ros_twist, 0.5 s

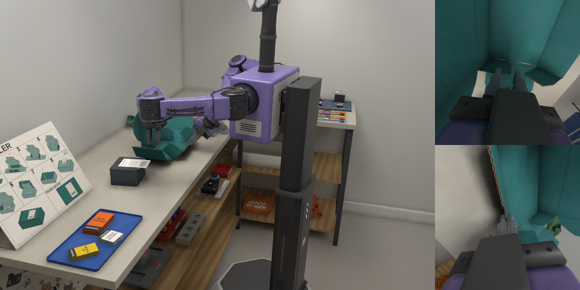R 424 -46 48, 63 14 -77, 75 18 64, 3. L 521 122 84, 1 0 -100, -98 -21 -1, 29. Base. Camera -544 1547 768, 43 -82 -37, -88 -47 1

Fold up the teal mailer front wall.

right_twist: {linear: {x: 0.034, y: 0.007, z: 0.018}, angular: {x: -0.14, y: 0.65, z: 0.00}}
right_gripper: {position: 0.000}
left_twist: {linear: {x: 0.002, y: -0.001, z: 0.000}, angular: {x: -0.02, y: 0.09, z: 0.01}}
left_gripper: {position: 0.029}
cmd_vel: {linear: {x: 0.000, y: 0.000}, angular: {z: 0.000}}
